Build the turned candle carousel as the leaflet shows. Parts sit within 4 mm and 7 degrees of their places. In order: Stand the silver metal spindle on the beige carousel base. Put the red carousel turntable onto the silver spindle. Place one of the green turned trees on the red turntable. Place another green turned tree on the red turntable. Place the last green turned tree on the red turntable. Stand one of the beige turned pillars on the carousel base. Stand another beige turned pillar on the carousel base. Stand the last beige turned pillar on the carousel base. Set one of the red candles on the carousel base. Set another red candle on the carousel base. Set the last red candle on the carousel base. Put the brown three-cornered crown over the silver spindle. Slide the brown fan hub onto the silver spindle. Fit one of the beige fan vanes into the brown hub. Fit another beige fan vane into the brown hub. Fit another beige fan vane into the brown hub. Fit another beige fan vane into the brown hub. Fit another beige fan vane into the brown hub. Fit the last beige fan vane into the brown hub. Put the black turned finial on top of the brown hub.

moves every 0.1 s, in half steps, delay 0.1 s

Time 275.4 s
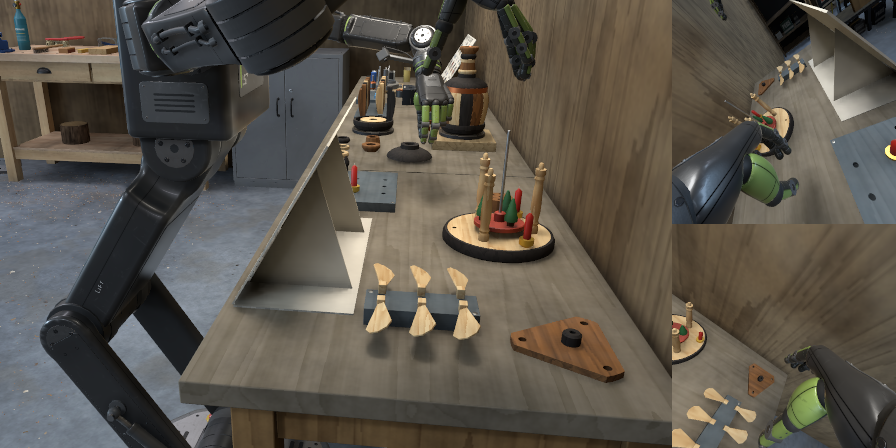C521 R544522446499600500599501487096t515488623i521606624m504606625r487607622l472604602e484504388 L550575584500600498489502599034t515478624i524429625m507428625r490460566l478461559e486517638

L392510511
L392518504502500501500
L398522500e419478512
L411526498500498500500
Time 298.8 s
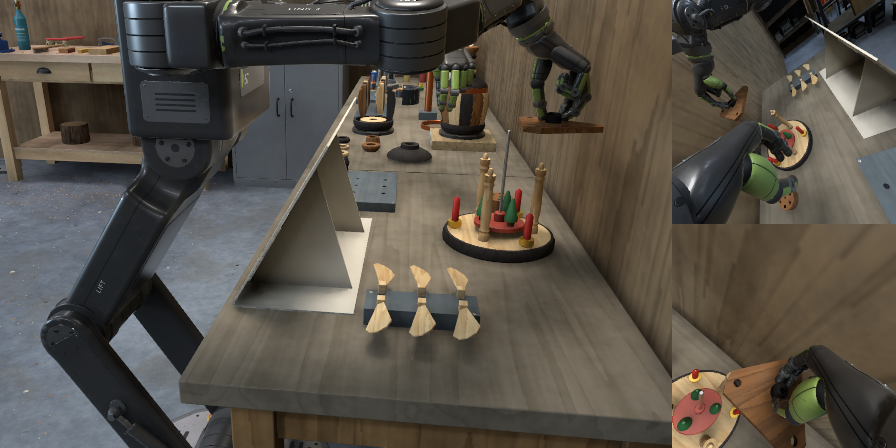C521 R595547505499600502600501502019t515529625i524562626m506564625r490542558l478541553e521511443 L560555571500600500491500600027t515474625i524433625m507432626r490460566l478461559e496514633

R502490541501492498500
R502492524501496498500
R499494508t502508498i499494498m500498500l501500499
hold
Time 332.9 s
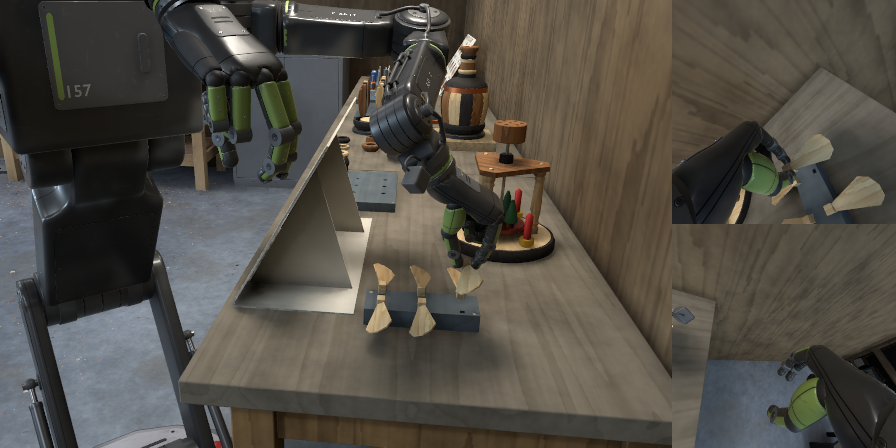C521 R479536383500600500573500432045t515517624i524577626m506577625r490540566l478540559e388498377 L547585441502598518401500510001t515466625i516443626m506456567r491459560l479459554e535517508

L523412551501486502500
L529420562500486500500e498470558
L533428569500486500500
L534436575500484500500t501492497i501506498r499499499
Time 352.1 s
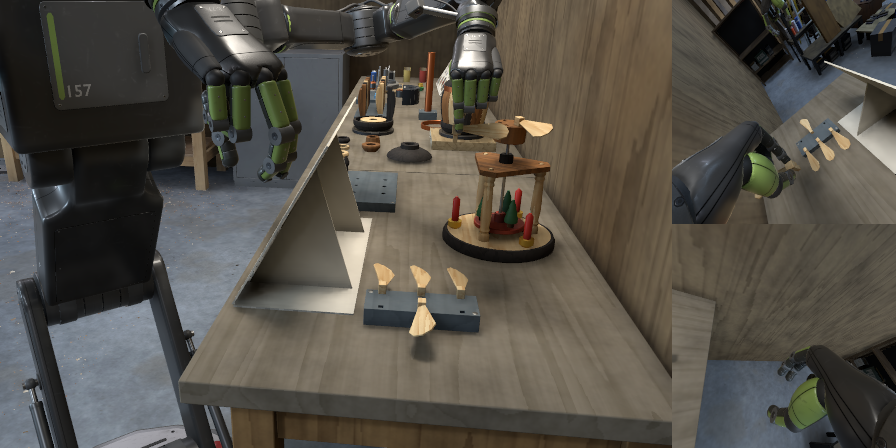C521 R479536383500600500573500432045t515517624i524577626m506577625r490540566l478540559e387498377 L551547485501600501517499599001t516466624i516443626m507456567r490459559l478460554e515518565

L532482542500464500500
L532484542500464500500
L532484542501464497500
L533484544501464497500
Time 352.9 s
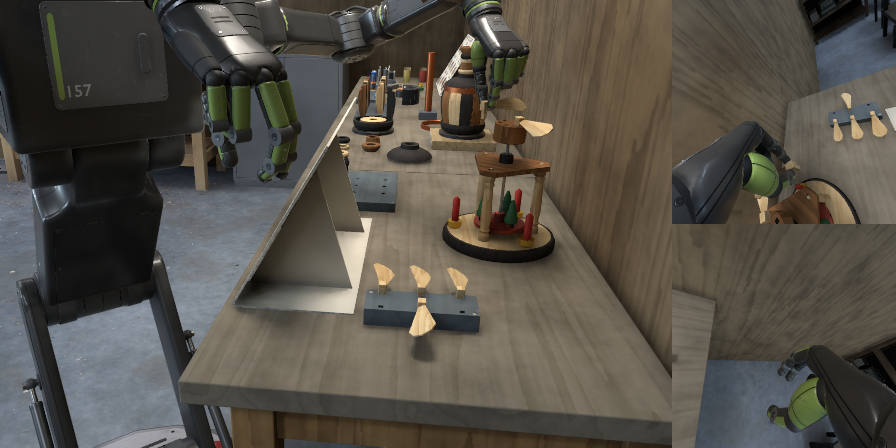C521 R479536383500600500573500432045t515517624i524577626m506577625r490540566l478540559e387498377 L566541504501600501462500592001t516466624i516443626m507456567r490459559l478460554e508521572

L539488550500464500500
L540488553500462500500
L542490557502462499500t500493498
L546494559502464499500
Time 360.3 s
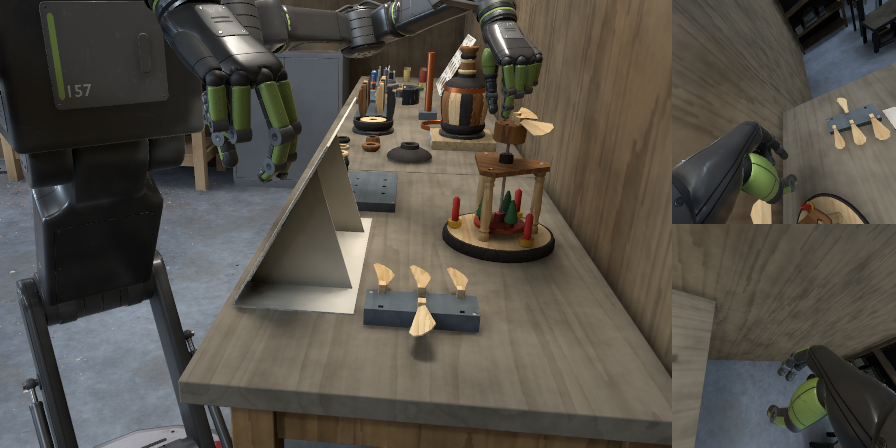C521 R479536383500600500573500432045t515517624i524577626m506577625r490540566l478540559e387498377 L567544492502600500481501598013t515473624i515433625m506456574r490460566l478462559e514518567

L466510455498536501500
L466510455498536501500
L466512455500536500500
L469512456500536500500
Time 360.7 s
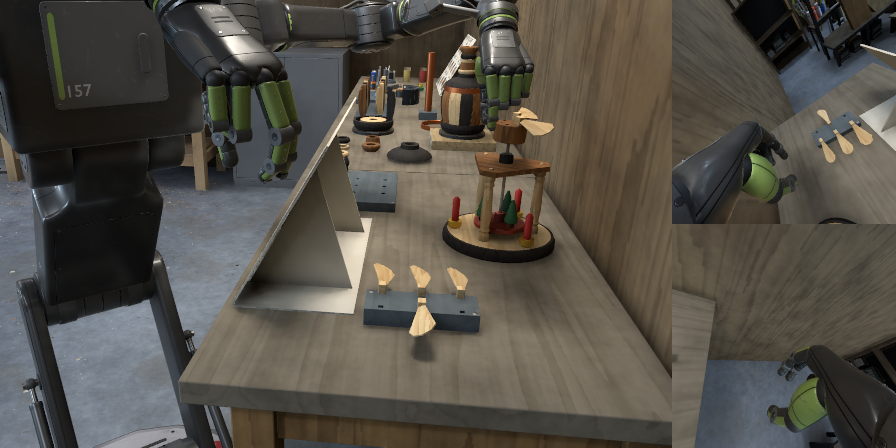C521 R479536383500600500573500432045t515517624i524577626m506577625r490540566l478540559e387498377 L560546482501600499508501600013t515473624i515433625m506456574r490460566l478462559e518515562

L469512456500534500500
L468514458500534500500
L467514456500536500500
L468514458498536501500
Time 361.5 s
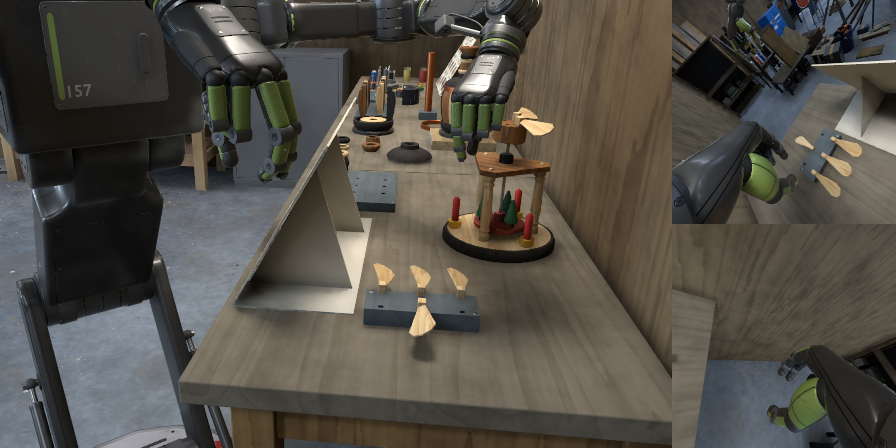C521 R479536383500600500573500432045t515517624i524577626m506577625r490540566l478540559e387498377 L548554463501600499558501582013t515473624i515433625m506456574r490460566l478462559e528510546

L468522458500536500500e518488442
L471522459499534498500e517490443
L470524457499534498500e515494439
L469528460500534500500e513496436
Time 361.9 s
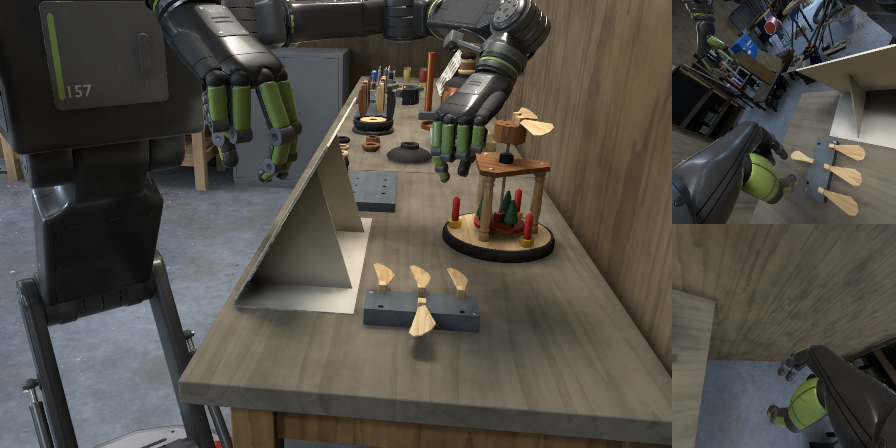C521 R479536383500600500573500432045t515517624i524577626m506577625r490540566l478540559e387498377 L542559453500600499578500563013t515473624i515433625m506456574r490460566l478462559e532508534

L469530460500536500500e511500432
L471532459500536500500
L471536459500534500500
L472542461500534500500
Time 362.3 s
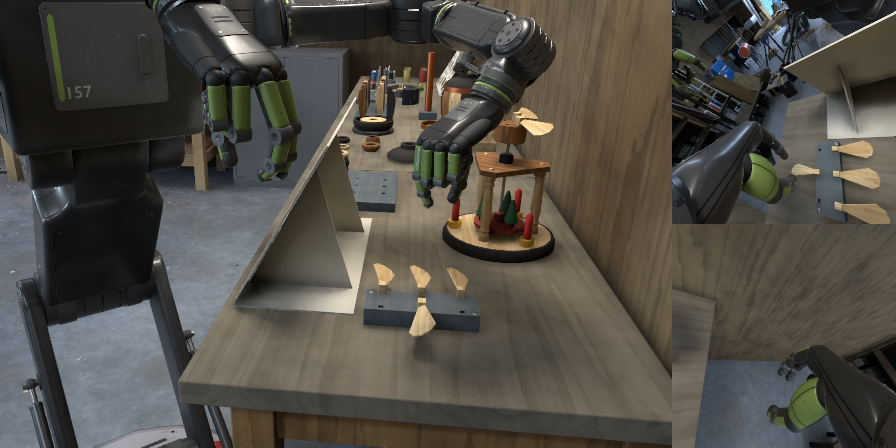C521 R479536383500600500573500432045t515517624i524577626m506577625r490540566l478540559e387498377 L536566444500600499592500540013t515473624i515433625m506456574r490460566l478462559e534508520

L473548463499536498500
L474554464499536498500
L476560468499534498500
L478564473500532500500
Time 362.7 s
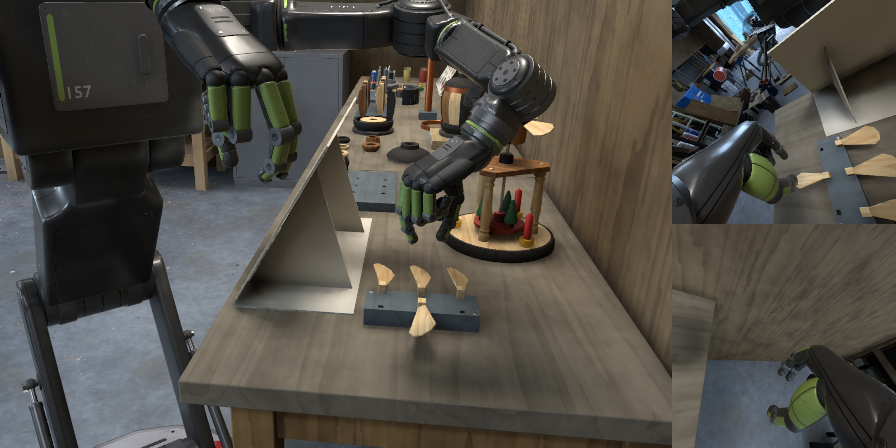C521 R479536383500600500573500432045t515517624i524577626m506577625r490540566l478540559e387498377 L530577436500600499599500514013t515473624i515433625m506456574r490460566l478462559e534513505

L483562482500530500500e486530437
L489556488499524498500e486522446
L493544495499516498500
L496528500499510498500
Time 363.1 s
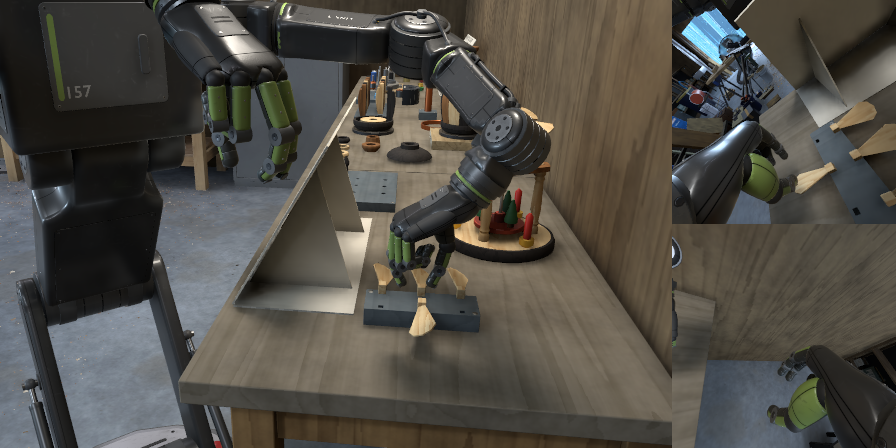C521 R479536383500600500573500432045t515517624i524577626m506577625r490540566l478540559e388498377 L527591431500600499600500492013t515473624i515433625m506456574r490460566l478462559e532519492

hold
L498498501
hold
hold
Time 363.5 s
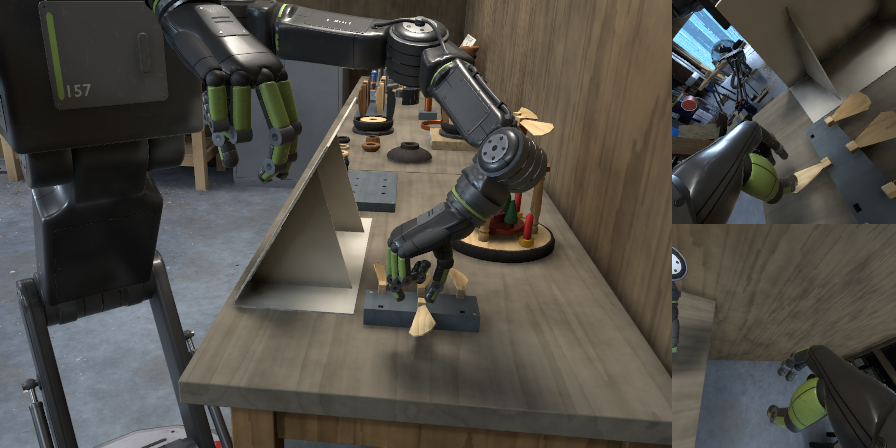C521 R479536383500600500573500432045t515517624i524577626m506577625r490540566l478540559e388498377 L527595431500600499599500487013t515473624i515433625m506456574r490460566l478462559e531521490

hold
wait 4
L505504518502500499500
L513512536502502499500
L518516549
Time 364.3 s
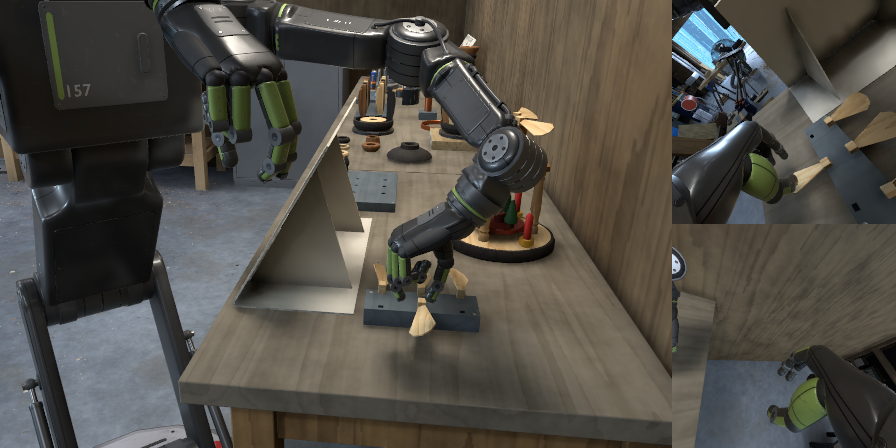C521 R479536383500600500573500432045t515517624i524577626m506577625r490540566l478540559e387498377 L528596432500600500599500487013t515473624i515433625m506456574r490460566l478462559e531521491

L519516551
L513520536
L504522516
L500520504502500499500
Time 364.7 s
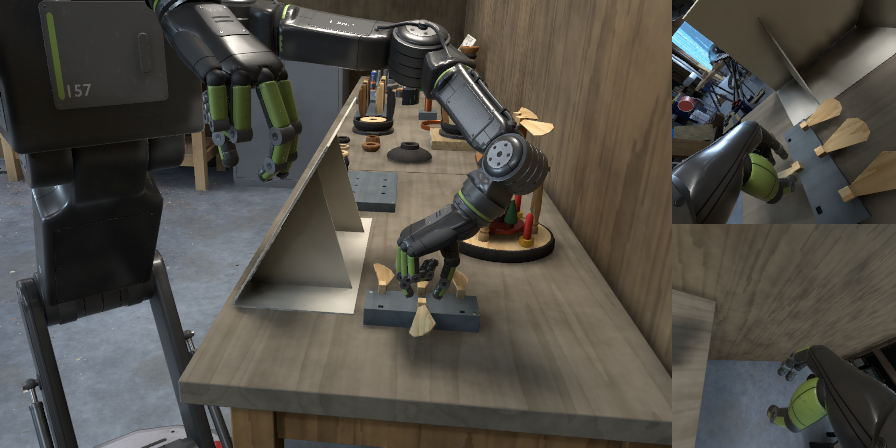C521 R479536383500600500573500432045t515517624i524577626m506577625r490540566l478540559e388498377 L532600441500600500599500486013t515473624i515433625m506456574r490460566l478462559e533522498

L498514501
L496506500
hold
hold
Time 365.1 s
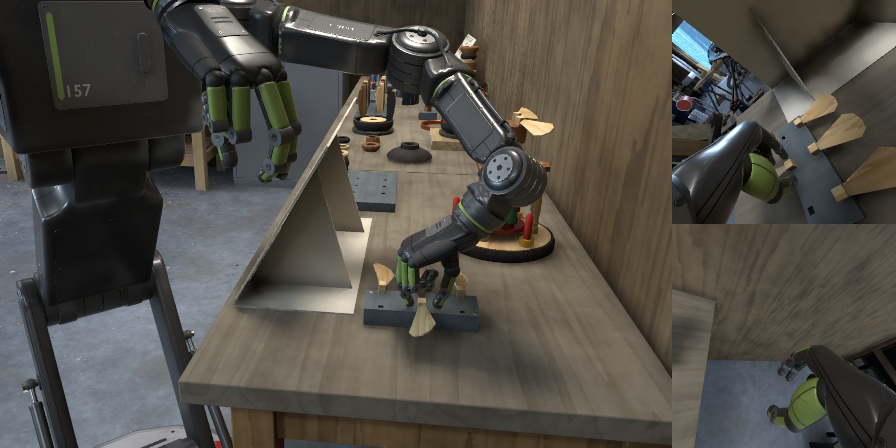C521 R479536383500600500573500432045t515517624i524577626m506577625r490540566l478540559e387498377 L532604442500600500599500486013t515473624i515433625m506456574r490460566l478462559e532524498

hold
Lt500495500i500505500
hold
Li500506500
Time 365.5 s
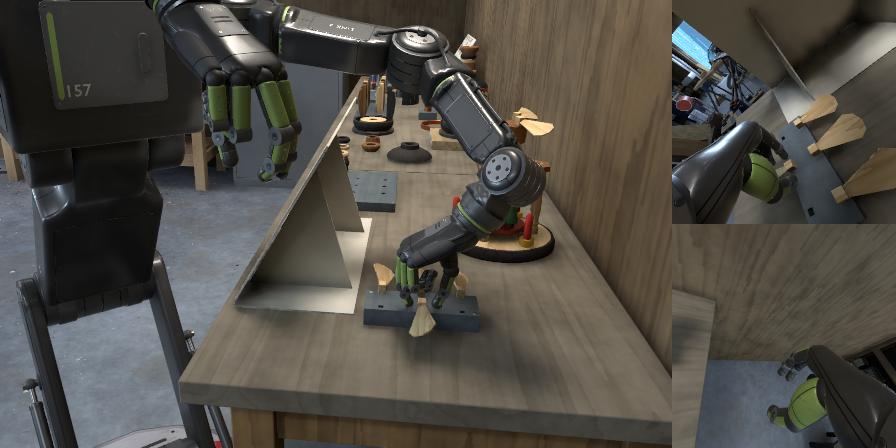C521 R479536383500600500573500432045t515517624i524577626m506577625r490540566l478540559e387498377 L532604442501600500599500486012t515473624i515434626m506456574r490460566l478462559e532524498

Lt500496500i501506500
Lt500496500i501506500
Li501506500
Lt500496500i500501499
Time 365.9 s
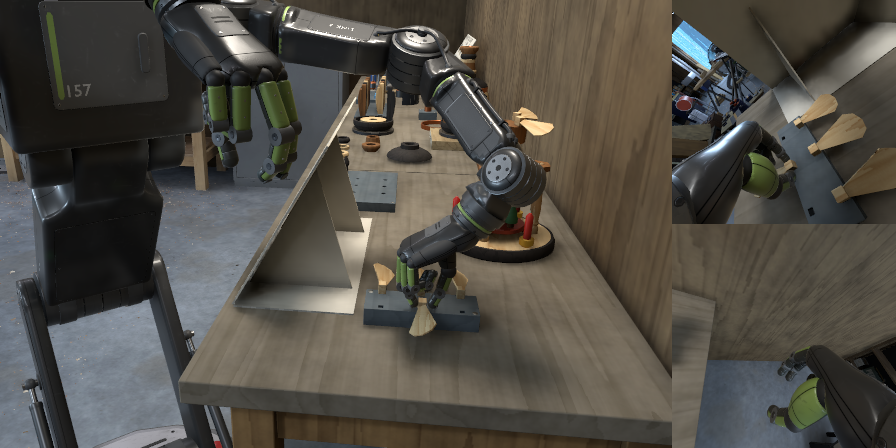C521 R479536383500600500573500432045t515517624i524577626m506577625r490540566l478540559e387498377 L532604442501600500599500486003t515467624i516441626m506457574r490460566l478462559e532524498

Lt500499500i500504499
Lt500495498i501508497m500500498r500499498l501499499
L498498501m501500497r500500497l501499498
L498496501t500495499l501499497
L498490501500500500500t500495499m500500497r500500497
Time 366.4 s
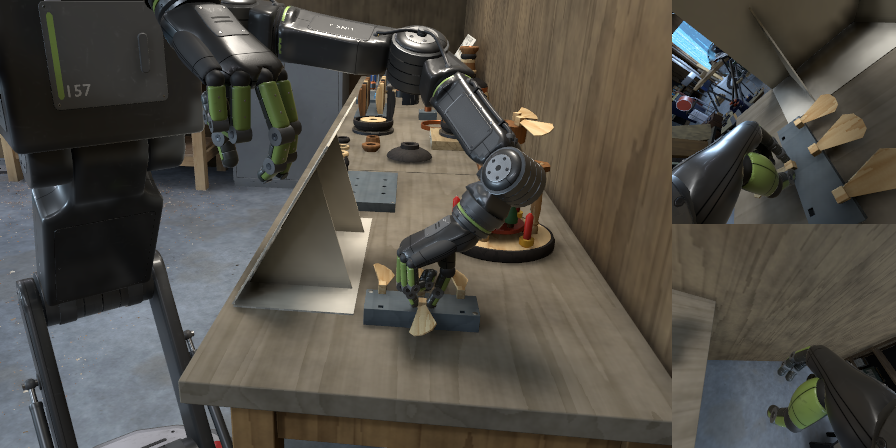C521 R479536383500600500573500432045t515517624i524577626m506577625r490540566l478540559e387498377 L532604442500600500599500486001t515465624i516442626m506456572r490459564l479461558e532524498

L500482500m500500497r500500497l500500498
L500472500m500500497r500500497l500500498
L498466501e504480498
L496464500i501507498m500500497r500499498l500499498
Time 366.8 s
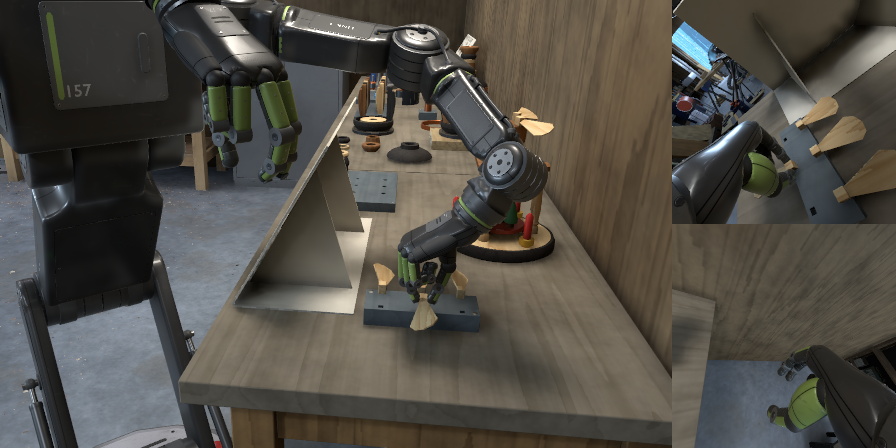C521 R479536383500600500573500432045t515517624i524577626m506577625r490540566l478540559e388498377 L532601442500600500599500486001t515466624i516443625m506456569r490460561l479460555e533523498

L496468500
L496480502
hold
hold
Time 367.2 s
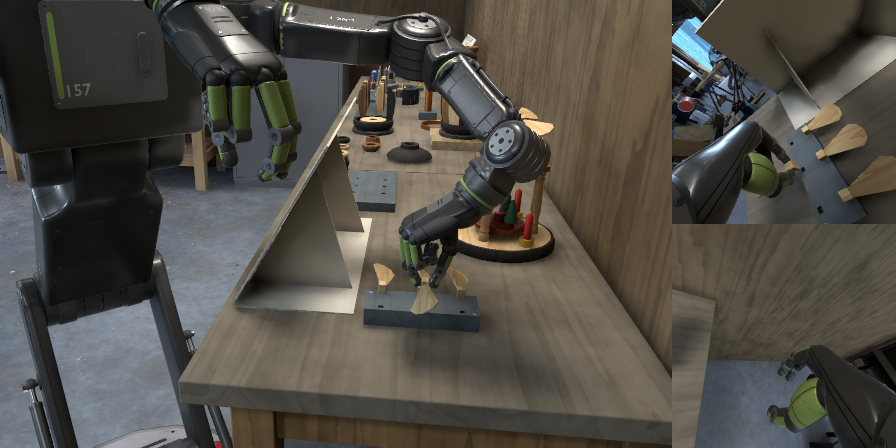C521 R479536383500600500573500432045t515517624i524577626m506577625r490540566l478540559e387498377 L532595442500600500599500486001t515466624i516443626m507456566r490459559l479459553e533519500

hold
hold
L496480502500496500500
L499458503500490500500
L505432509500484500500
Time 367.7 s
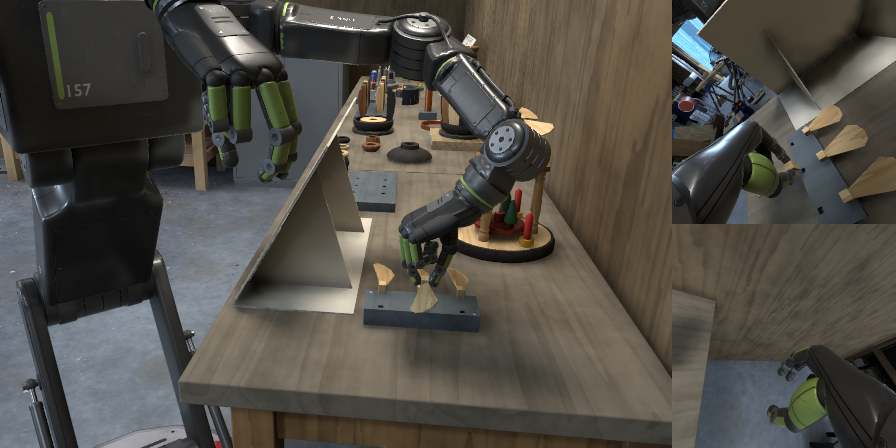C521 R479536383500600500573500432045t515517624i524577626m506577625r490540566l478540559e387498377 L532594442500600501599500487001t515466624i516443626m507456566r490459559l479459553e533519500

L509416520500478500500
Re503504501 L517408532500470500500e506462561
L525410541500466500500e501462568
L531416549500464500500
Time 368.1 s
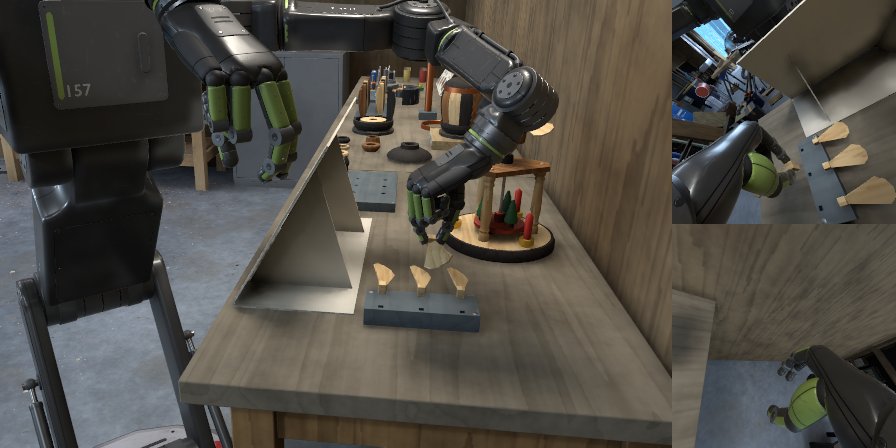C521 R479536383500600500573500432045t515517624i524577626m506577625r490540566l478540559e387498377 L535578446501600500600499504001t515466624i516443626m507456566r490459559l479459553e535512511

L536426553500464500500
L538436557500462500500
L539444558502462499500
L539450558502464499500t501494498i501506498r499499500
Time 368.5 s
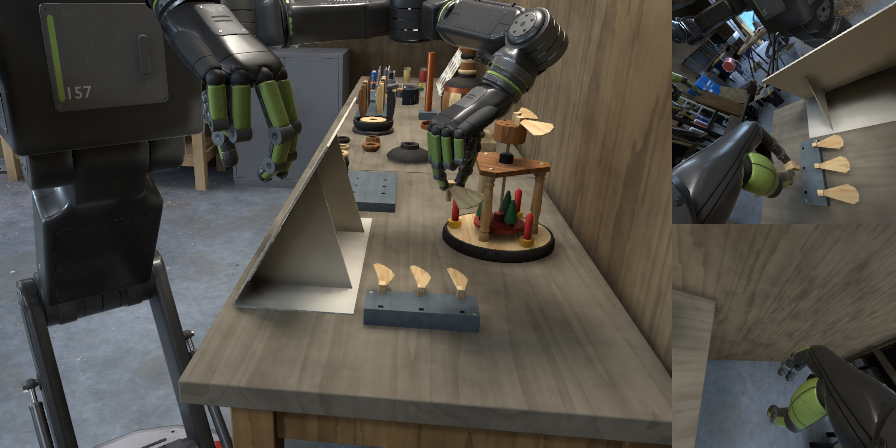C521 R479536383500600500573500432045t515517624i524577626m506577625r490540566l478540559e387498377 L543561457501600500595499532001t515466624i516443626m507456566r490459559l479459553e533508528

L540454560500464500500
L540458560500464500500
L539462563502464499500
L542464564501464497500
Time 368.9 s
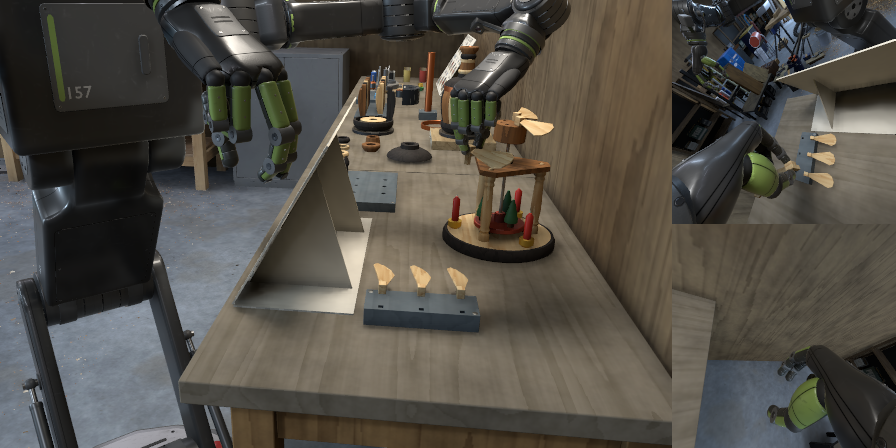C521 R479536383500600500573500432045t515517624i524577626m506577625r490540566l478540559e387498377 L552552470501600500582499557001t515466624i516443625m507456566r490458559l478459553e530509540

L543468566499464498500
L543470566500464500500
L545472566502464499500
L547474570502464499500
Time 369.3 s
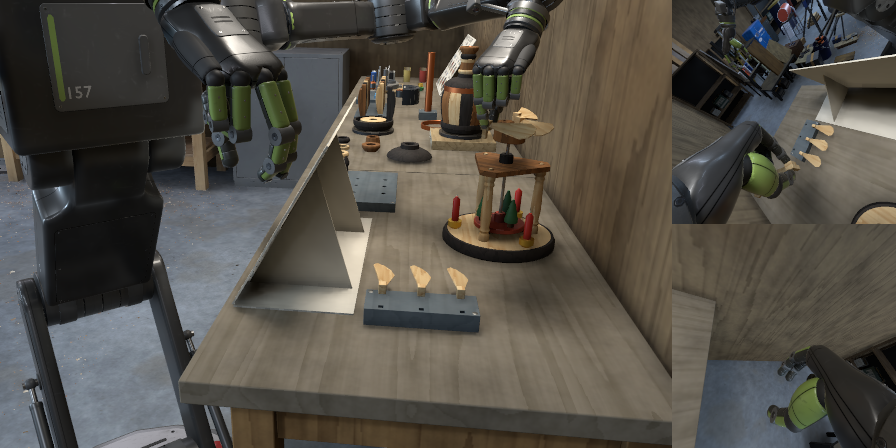C521 R479536383500600500573500432045t515517624i524577626m506577625r490540566l478540559e387498377 L562545485501600500564499577001t515466624i516443625m507456566r490458559l478459553e526511550

L549476573502464499500
L551478577502464499500
L553480580501464497500
L557484583501466497500
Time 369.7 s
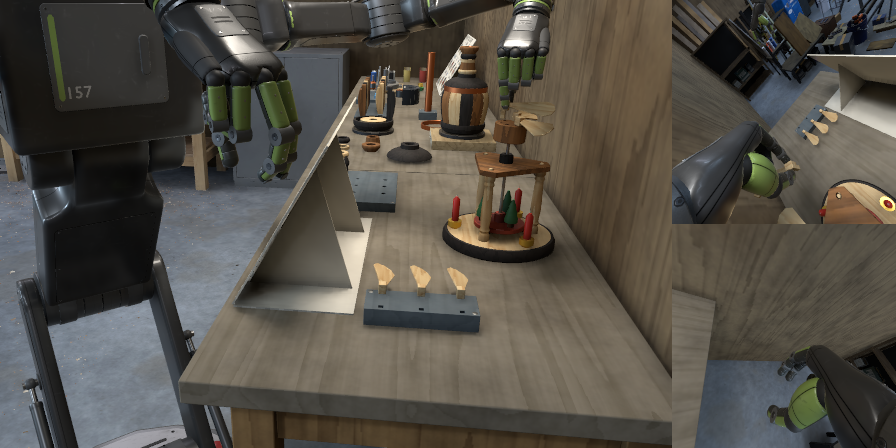C521 R479536383500600500573500432045t515517624i524577626m506577625r490540566l478540559e387499377 L574540501501600501540498592001t515466624i516443625m507456566r490458559l478459553e523512554

L557490583502468499500
L548502572502474499500
L537512555502482499500
L519522531501490497500
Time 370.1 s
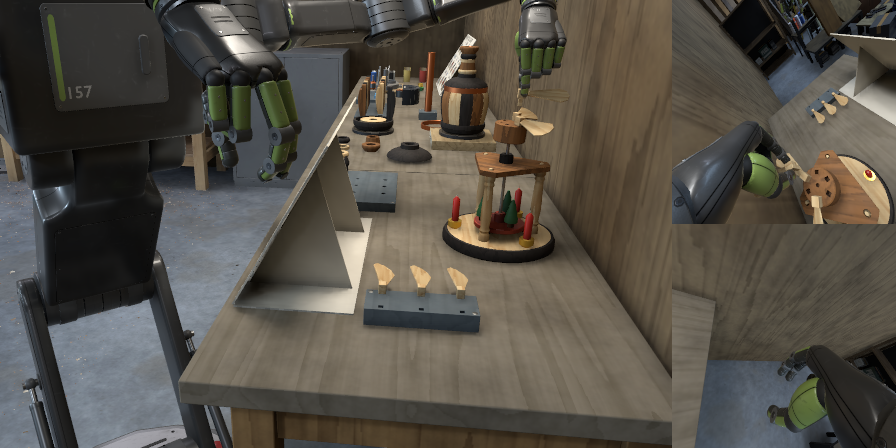C521 R479536383500600500573500432045t515517624i524577626m506577625r490540566l478540559e387499377 L586539518501600501517499599001t515466624i516443625m507456566r490458559l478459553e523511554

L502528508
L496518502
L497504499
hold
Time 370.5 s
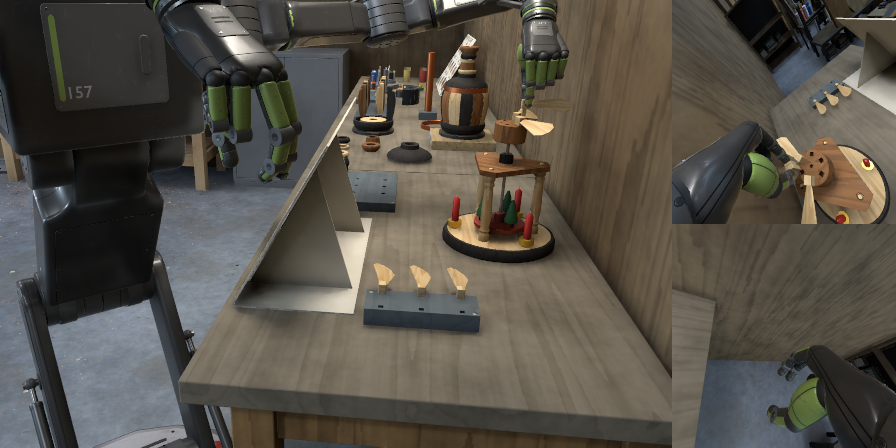C521 R479536383500600500573500432045t515517624i524577626m506577625r490540566l478540559e387499377 L589544522502600502512498599001t515466624i516443625m507456566r490458559l478459553e523512555

hold
hold
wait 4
L494502506502502499500
L493508508503502496500
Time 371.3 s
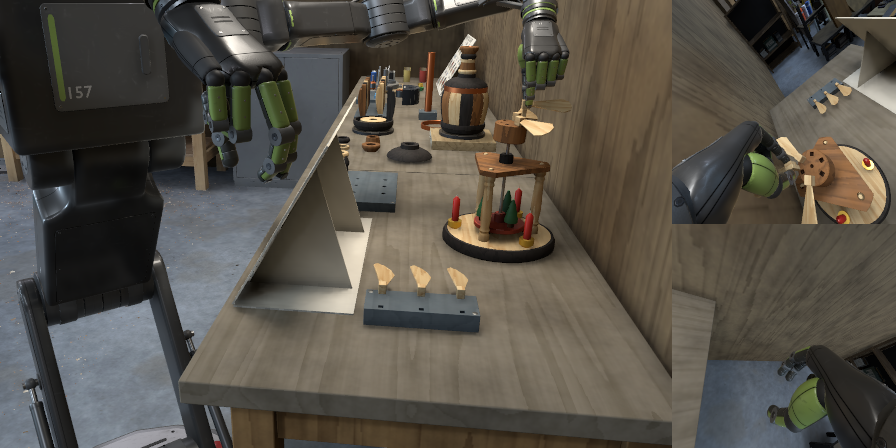C521 R479536383500600500573500432045t515517624i524577626m506577625r490540566l478540559e387499377 L589544522502600502513498599001t515466624i516443625m507456566r490458559l478459553e523512555

L494510506
L496510502
L499508498
L499506498
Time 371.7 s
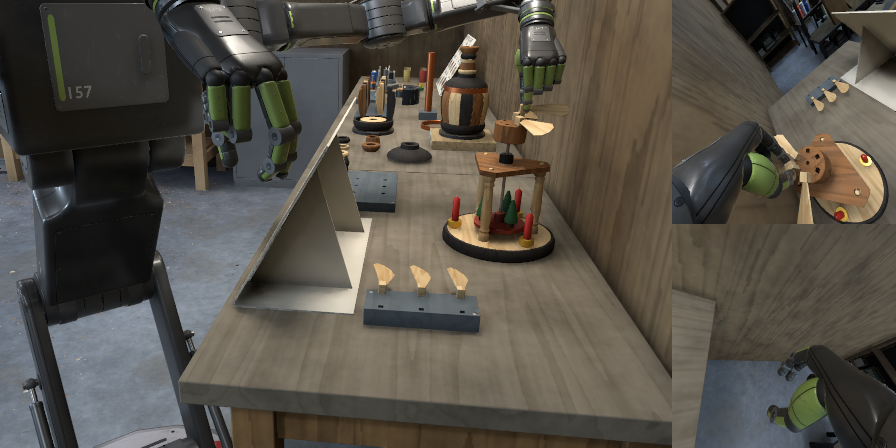C521 R479536383500600500573500432045t515517624i524577626m506577625r490540566l478540559e387499377 L589547523503600503513497599001t515466624i516443625m507456566r490458559l478459553e522513556

L497504499
L496502500
L496500500
L496500500
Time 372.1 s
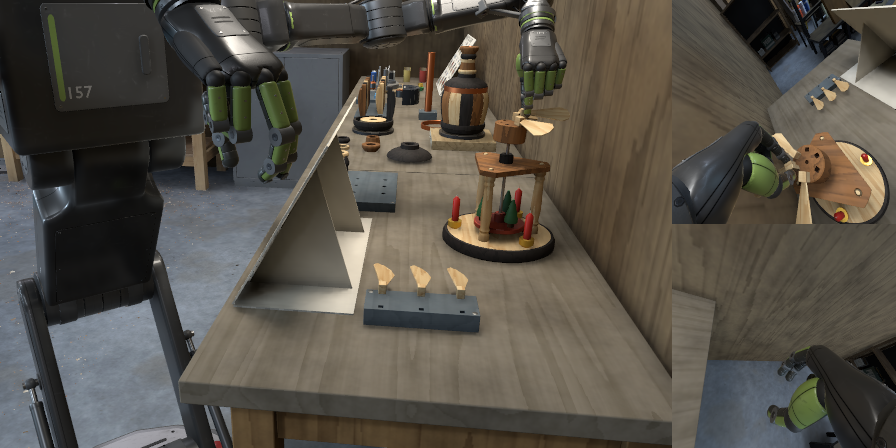C521 R479536383500600500573500432045t515517624i524577626m506577625r490540566l478540559e387499377 L589548523503600503513497599001t515466624i516443625m507456566r490458559l478459553e522513556

hold
hold
hold
L496500502
L496506502
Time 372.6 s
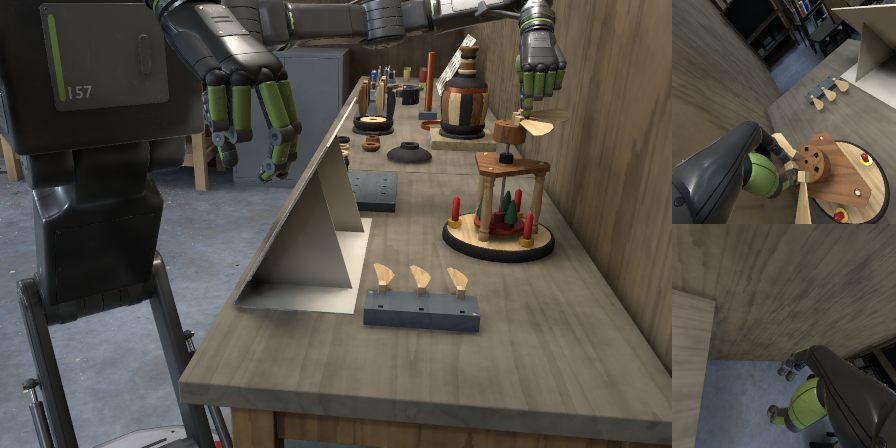C521 R479536383500600500573500432045t515517624i524577626m506577625r490540566l478540559e387499377 L589549523503600503513497599001t515466624i516443625m507456566r490458559l478459553e522513556

L496508502
L496506500
L496502500
hold
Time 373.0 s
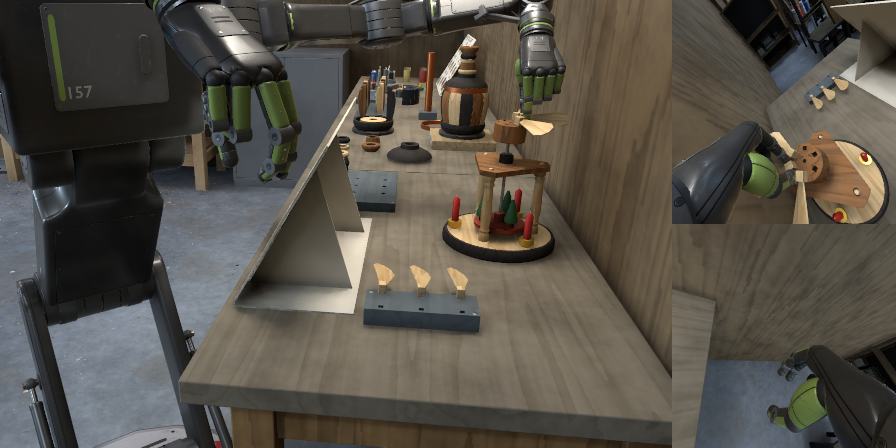C521 R479536383500600500573500432045t515517624i524577626m506577625r490540566l478540559e387499377 L589551523503600503513497599001t515466624i516443625m507456566r490458559l478459553e522513557

hold
Lt501495499i500504499
L496498502t500498500i500501500
Lt500501500i500499500
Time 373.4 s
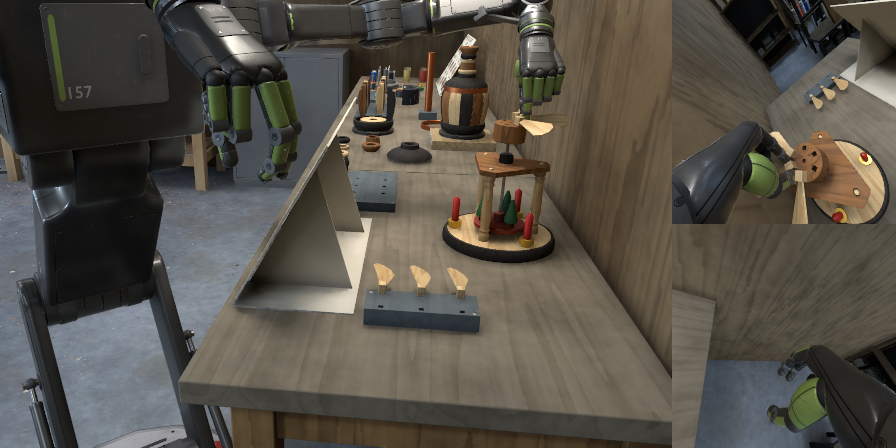C521 R479536383500600500573500432045t515517624i524577626m506577625r490540566l478540559e387499377 L589551523503600503513497599001t515466624i516443626m507456566r490458559l478459553e522513557

L496496502t500503500i500498500
L500490500
L502484499
L502478495t500499500i499498500m500500502r500500502l500500501
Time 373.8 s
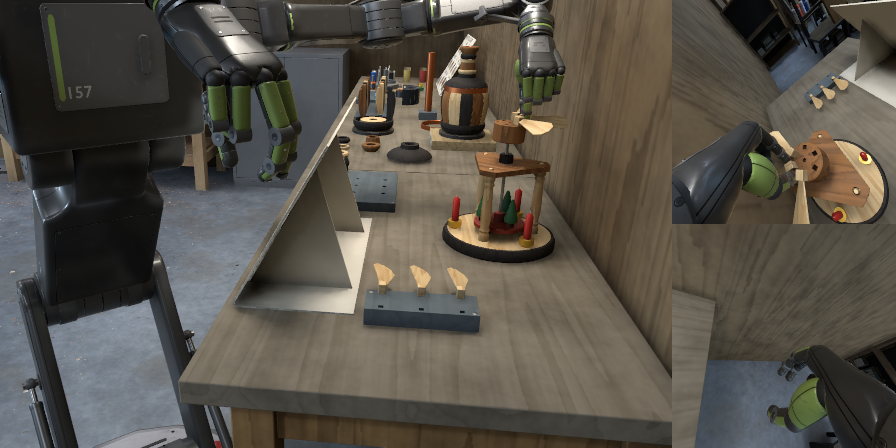C521 R479536383500600500573500432045t515517624i524577626m506577625r490540566l478540559e387499377 L589551523503600503513497599005t515468624i516441626m507456566r490458559l478459553e522513556

L500470491t500499500m500499503l500500503
L498462488i500498500m500499504
L495462487m500499504r500500502l500500503
L494474489m500500502r500500502
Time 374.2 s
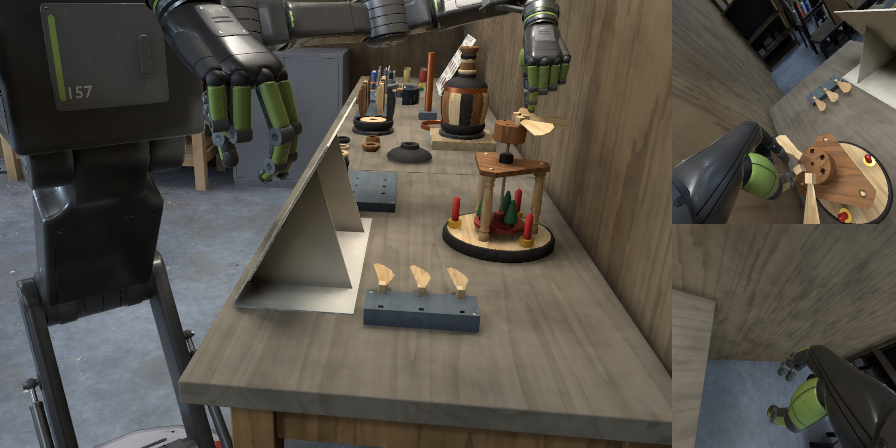C521 R479536383500600500573500432045t515517624i524577626m506577625r490540566l478540559e387499377 L590545522503600503513497599006t515468624i515439626m507455569r490458561l478459556e524512554

Lm500500502r500500502l500500502
Lr500500502
Lm500500502
Ll501501501
Lr500501501
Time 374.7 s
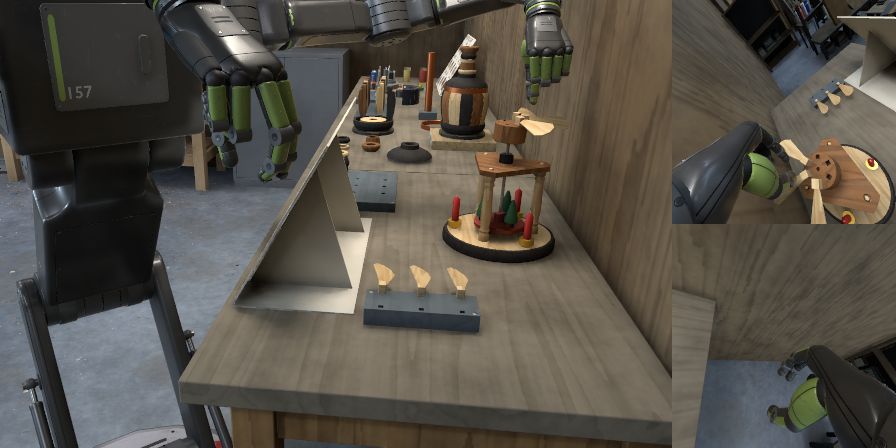C521 R479536383500600500573500432045t515517624i524577626m506577625r490540566l478540559e387499377 L590542520503600503513497599006t515468624i516439626m507455573r490458564l478460558e524511553

L488498495500502500500t500506500i499494500m500501501
L478500485499506498500r500501501l501501501
L461504471499512498500r500501501
L446508456499520498500
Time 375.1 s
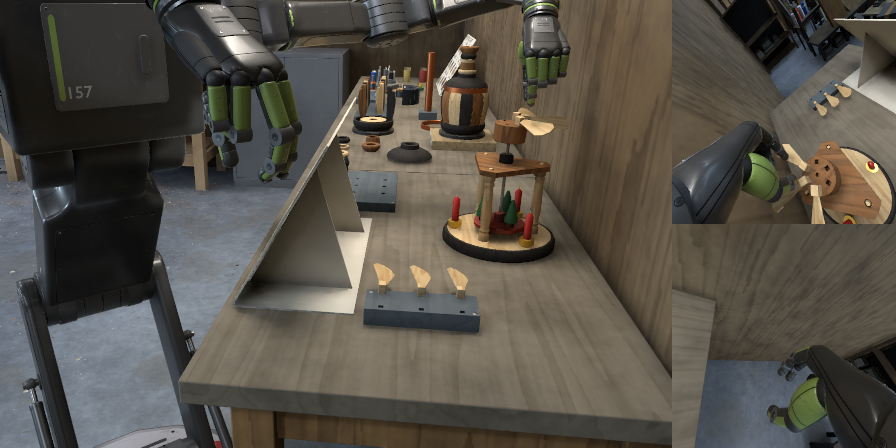C521 R479536383500600500573500432045t515517624i524577626m506577625r490540566l478540559e387499377 L587543518504600503517497599013t515473624i515434626m507456574r490459565l479461559e523512555

L433512445499526498500
L426514440498532496500
L425516438496534497500
L430516443496534497500
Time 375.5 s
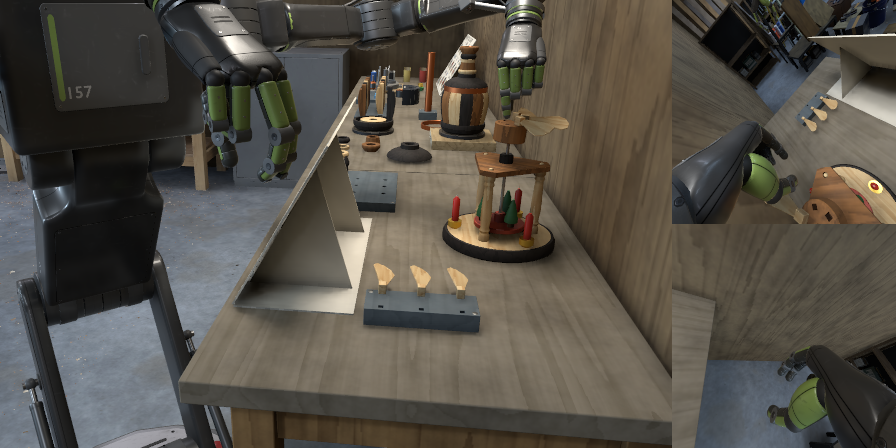C521 R479536383500600500573500432045t515517624i524577626m506577625r490540566l478540559e387499377 L574546506507600501537496593014t515474624i515433626m507456574r490460566l479461560e519514560

L433518445496536497500
L435520449496536497500
L438520450497536499500
L442520452497536499500
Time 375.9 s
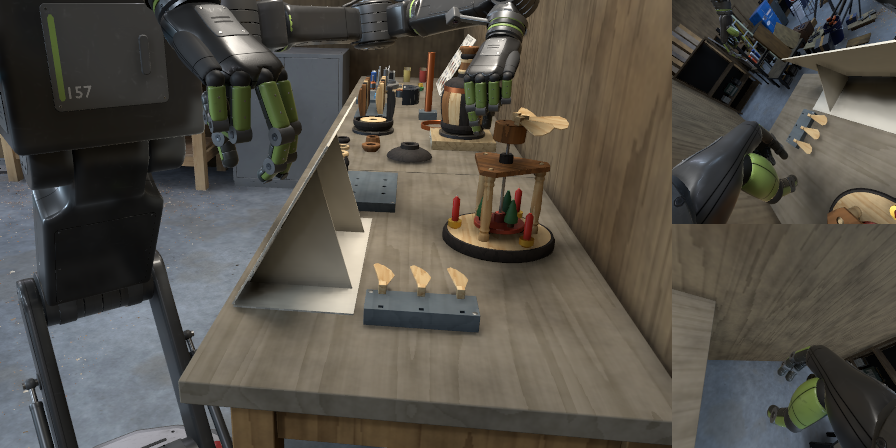C521 R479536383500600500573500432045t515517624i524577626m506577625r490540566l478540559e387499377 L560551493508600497560497580014t515474624i515433626m507456574r490460566l479461560e519514561

L442522452495534498500
L443522454495534498500
L444524456497534499500
L445526455497536499500
